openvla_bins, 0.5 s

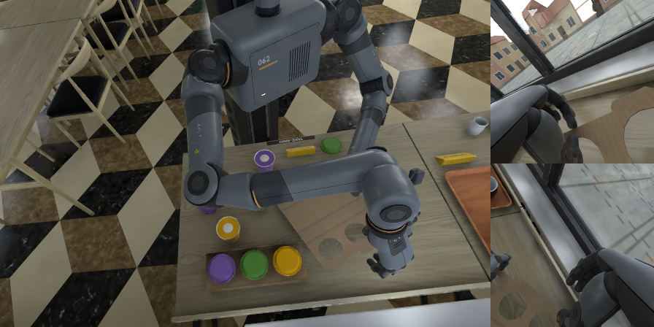R 290 178 586, -3 24 97, 50 84 -20, 38, tips 17 20 123, 26 74 125, 6 74 124, -15 74 121. L 445 194 785, 20 70 68, -59 -47 66, 2, tips 17 -31 108, 25 -55 109, 6 -44 64, -13 -42 57. Base. Camera 881, -11 -54 -83

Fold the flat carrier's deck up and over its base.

152 121 140 128 127 127 99 128 128 128 128 128 128 128 128 128 128 128 128 138 86 62 65 155 119 0 128 128 128 128 128 128 128 128 128 128 128 128 128 128 128
